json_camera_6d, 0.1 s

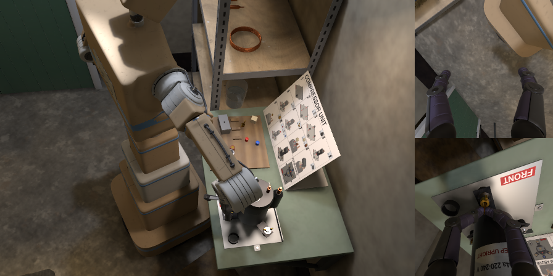R 92 287 1396, 15 54 83, 22 -84 50, 0, tips 0 -6 145, 0 7 146. L -385 -182 1938, -1 47 88, -26 85 -46, 126, tips 0 74 146, 0 -73 147. Base. Camera 2181, 4 -55 -84
{"right": {"position": [0.092, 0.287, 1.396], "rotation": [-0.964, -0.104, 0.245, 0.218, -0.835, 0.504], "gripper": 0.000, "thumb": [0.000, -0.006, 0.145], "index": [0.000, 0.007, 0.146]}, "left": {"position": [-0.385, -0.182, 1.938], "rotation": [0.965, 0.234, -0.116, -0.261, 0.851, -0.456], "gripper": 0.126, "thumb": [0.000, 0.074, 0.146], "index": [0.000, -0.073, 0.147]}, "base": [0.000, 0.000, 0.000]}

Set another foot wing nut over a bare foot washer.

{"right": {"position": [0.092, 0.288, 1.399], "rotation": [-0.964, -0.104, 0.246, 0.219, -0.835, 0.504], "gripper": 0.001, "thumb": [0.000, 0.013, 0.134], "index": [0.000, -0.022, 0.128]}, "left": {"position": [-0.385, -0.182, 1.938], "rotation": [0.965, 0.234, -0.116, -0.261, 0.850, -0.458], "gripper": 0.126, "thumb": [0.000, 0.075, 0.146], "index": [0.000, -0.074, 0.147]}, "base": [0.000, 0.000, 0.000]}
